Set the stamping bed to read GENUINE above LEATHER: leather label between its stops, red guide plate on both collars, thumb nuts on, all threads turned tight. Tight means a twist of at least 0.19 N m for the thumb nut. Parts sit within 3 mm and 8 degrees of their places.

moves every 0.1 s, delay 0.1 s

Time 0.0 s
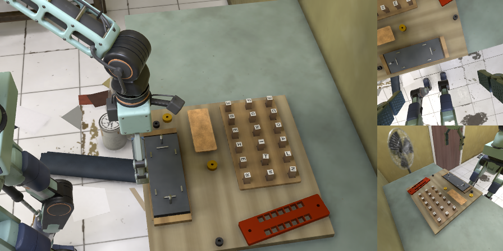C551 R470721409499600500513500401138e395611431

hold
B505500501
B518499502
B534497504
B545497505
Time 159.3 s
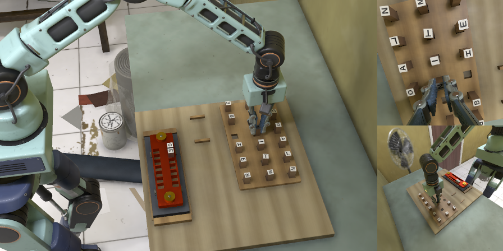C551 R541773468499600500402499481014e468655472

hold
hold
R500497500
R499492500
R499481500
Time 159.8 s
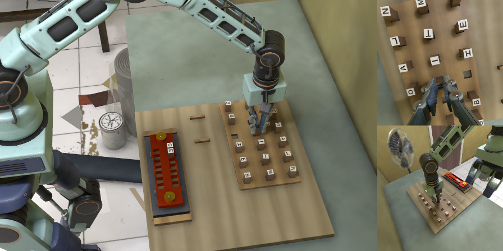C551 R542772468499600500402499481014e468655472

R499472500
R497469499
R493470497
R481480491
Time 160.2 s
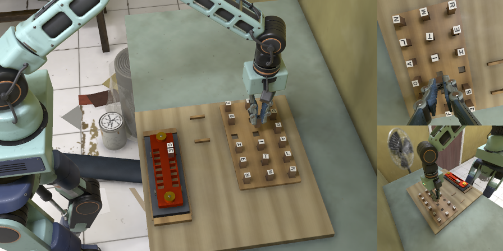C551 R540759467499600500402500481014e463647471

R469490485500501500500
R457496479
R450498476500501500500
R448500476500501501500
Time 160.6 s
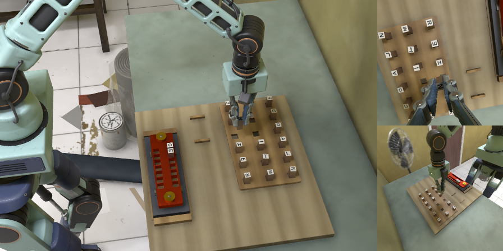C551 R525756460501600501402501482014e455637469

R448500476500502501500
R448500475
R447500475499501501500
R451501476499501501500
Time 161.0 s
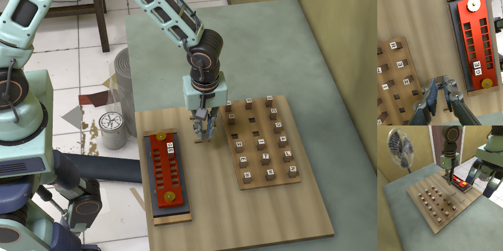C551 R499756448501600501401501484014e440622461

R455503479500501501500
R468504485500501501500
R480505490
R492503496
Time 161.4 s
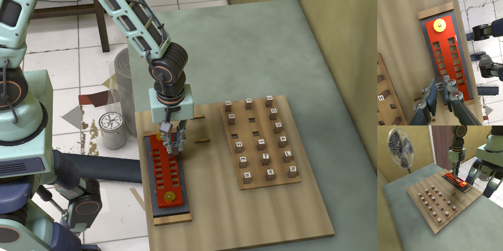C551 R485757441501600501401501485014e434617456

R498501499
hold
hold
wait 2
R500504500
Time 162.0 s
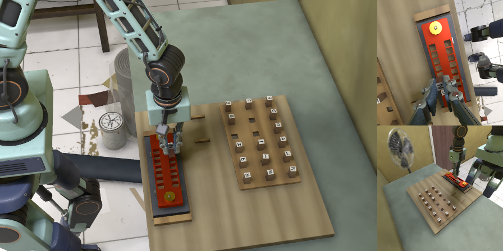C551 R484758440500600500401500486014e433617456

R500509500
R500512500501501500500
R500513500
R500511499500500500500
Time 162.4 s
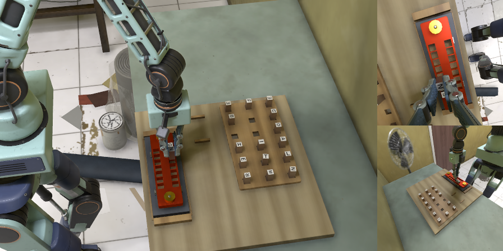C551 R484762440500600501401500486014e438619456

R500508500
R500509500
R500510500
R500508500
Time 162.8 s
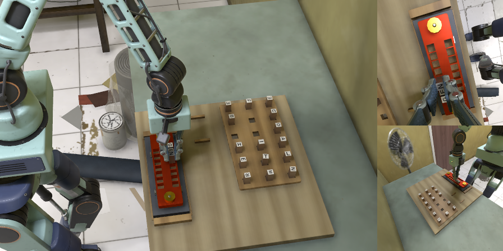C551 R484766440500600501401500486014e441621456

R500505500
R500502500
hold
hold
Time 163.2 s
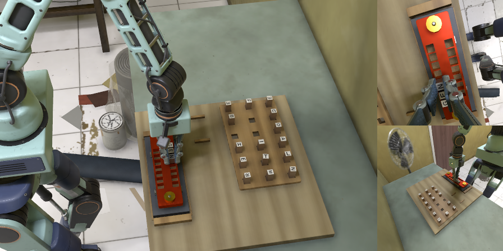C551 R484768440500600501401500486014e442622456

R500500500500500500510
R500500500500500500505
hold
hold
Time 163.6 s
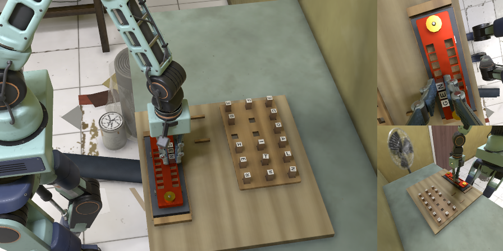C551 R484768440500600501401500486019e442622456

R500498500
R500494500
R501488501500499500500
R502482501
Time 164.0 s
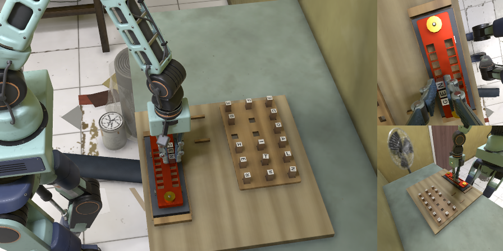C551 R484765440500600501401500486019e440621456

R509484506500494500507
R521491513500487500500
R534498521500479500500
R544500526499473500500
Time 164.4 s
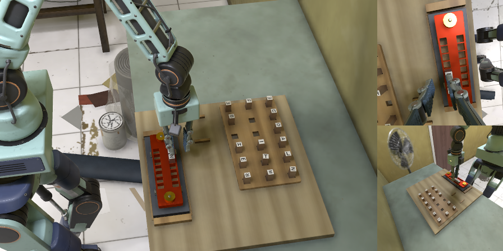C551 R490761444500600501404500472026e438620457

R549500530500470500500e524519513
R551500532500468500500
R551501532500468500500
R550500531500469499500
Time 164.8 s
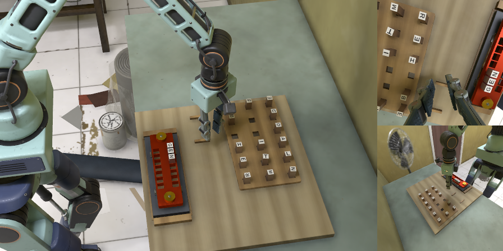C551 R515761459499600500431499427026e452631463

R551500531500468499500
R551500531500468499500
R551502531501468499500
R550505529501469499500
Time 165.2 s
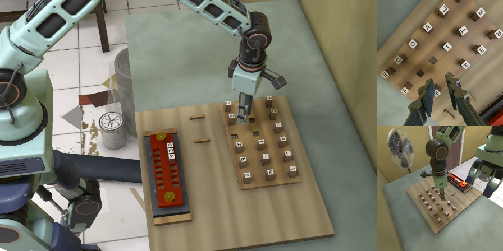C551 R537761473498600500474499404026e464645465

R545508527501473499500
R535511521500479499500
R523510514500486498500
R511506506501494498500
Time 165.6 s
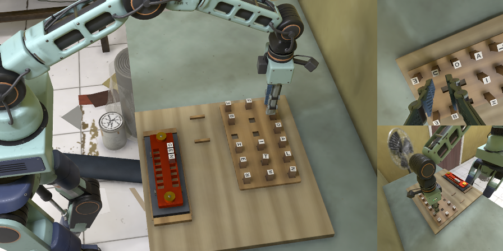C551 R552766483498600499507499400026e474662466

R504502502
hold
hold
R500500500500500500500
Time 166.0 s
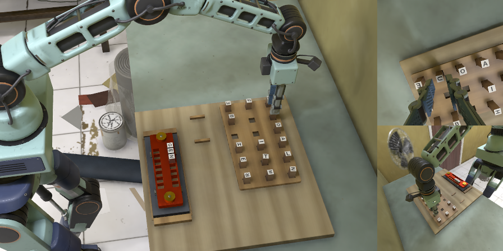C551 R553766483499600500508500400026e474663466

hold
hold
R500504500
R500509500
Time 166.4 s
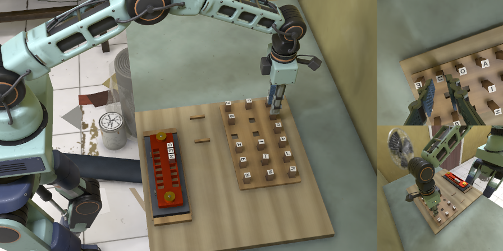C551 R553766483499600500508500400026e474663466

R500513500
R500512499
R500510499
R500506500
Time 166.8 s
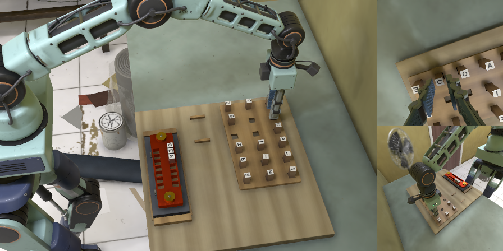C551 R553772483499600500508500400026e475666466

hold
hold
R500500500500500500474
hold
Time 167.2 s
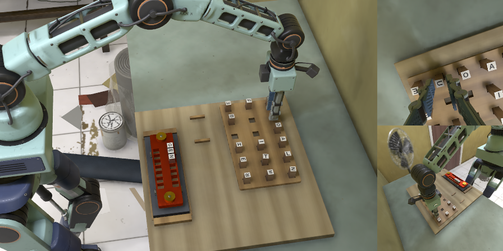C551 R553773483499600500508500400026e475666466

hold
hold
hold
hold
